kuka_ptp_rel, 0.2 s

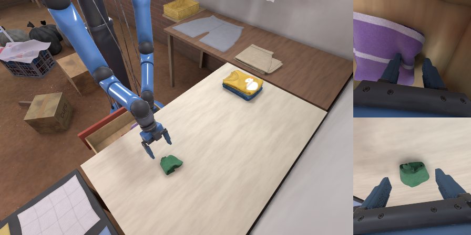R joints 2 30 70 0 -74 -1, 712 -233 836, 44 -1 -90, 1 100 0, 94. L joints -42 15 54 4 -66 40, 387 -74 597, 0 -8 -100, 1 100 -8, 46. Torso joints 646. Base. Camera 1057 -445 1566, -46 42 -78, 70 72 -2

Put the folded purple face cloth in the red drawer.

L: PTP_REL {A1 -0.15, A2 -0.08, A3 0.00, A4 -0.61, A5 -0.07, A6 0.36}
L: GRIP(46.0)
